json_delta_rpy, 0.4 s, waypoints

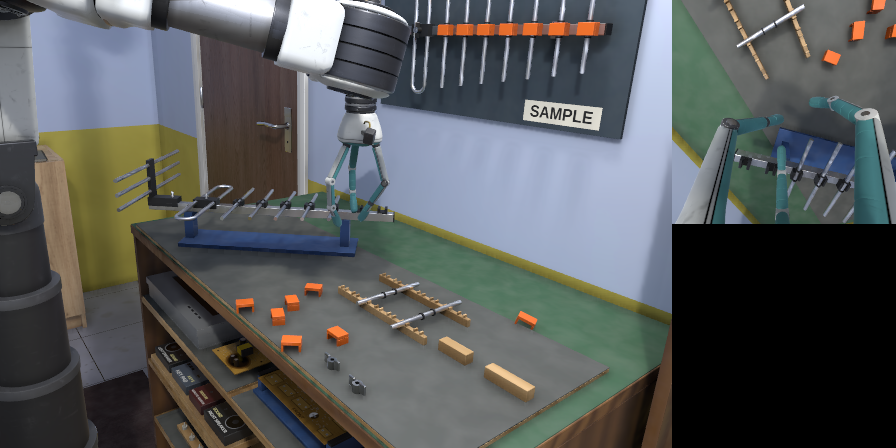R 591 -111 126, 0 0 -100, -53 85 0, 62, tips 0 -7 200, 48 22 200, -47 22 200. Base. Camera -85 -903 453, 59 75 -32, 79 -61 2

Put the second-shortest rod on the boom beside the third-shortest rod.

{"arm": {"position": {"x": -43.9, "y": -158.8, "z": -40.2}, "rotation": {"roll": 0.2, "pitch": 0.2, "yaw": -20.0}, "thumb": {"thumb_x": 0.0, "thumb_y": 0.0, "thumb_z": 0.1}, "index": {"index_x": -0.5, "index_y": 0.2, "index_z": -0.1}, "middle": {"middle_x": 0.3, "middle_y": -0.3, "middle_z": 0.0}}, "base": {"forward": 0.0, "left": -0.1, "turn_left": 0.0}}
